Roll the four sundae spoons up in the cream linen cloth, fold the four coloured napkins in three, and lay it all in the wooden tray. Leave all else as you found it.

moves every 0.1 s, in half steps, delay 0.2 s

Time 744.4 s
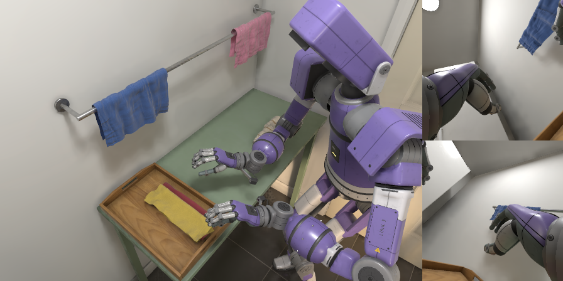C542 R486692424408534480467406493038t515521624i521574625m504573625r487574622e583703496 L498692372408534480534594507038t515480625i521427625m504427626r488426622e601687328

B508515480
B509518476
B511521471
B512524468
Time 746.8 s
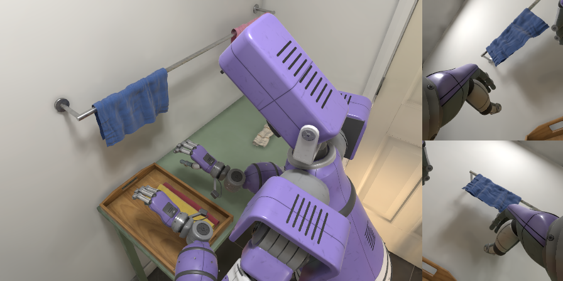C542 R468692441419534548471406518038t515521624i521574625m504573625r487574622e589703430 L441692395419534548530594483038t515480625i521427625m504427626r488426622e489688293

B512522470
B509519474
B508516478
B506513482
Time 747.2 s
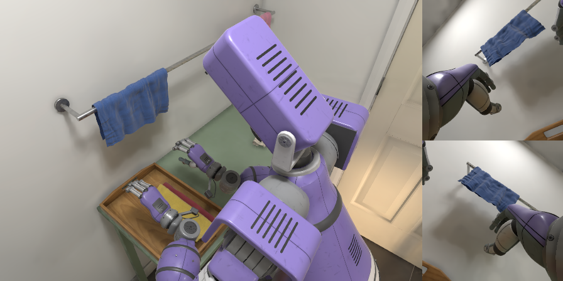C542 R467692444424534556472406520038t515521624i521574625m504573625r487574622e586703421 L435692401424535555528594480038t515480625i521427625m504427626r488426622e472688295

B505510487
B503506491
B501503496
hold
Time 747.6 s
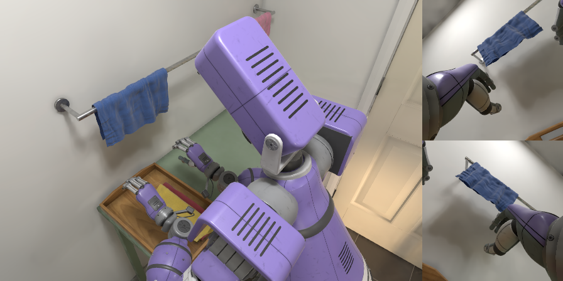C542 R466692446427534559474406522038t515521624i521574625m504573625r487574622e584703416 L433692404427535559527594478038t515480625i521427625m504427626r488426622e463688296

hold
hold
hold
R498498502502500502500 L498496502502500502500
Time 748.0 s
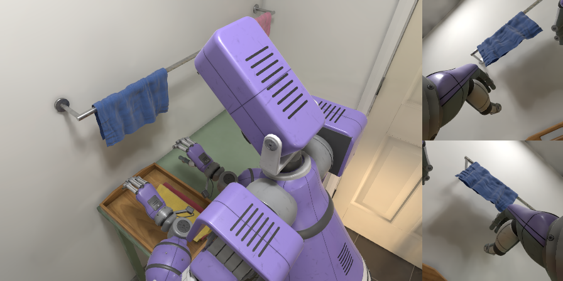C542 R467692446427534560474406522038t515521624i521574625m504573625r487574622e583703415 L433692404427534560527594478038t515480625i521427625m504427626r488426622e462687297

R498494502505500505500 L498492502505500505500
R497488507508500510500 L495486507508500510500
R494482510512500516500 L494480510512500516500
R491478514517500521500 L490474512517500521500
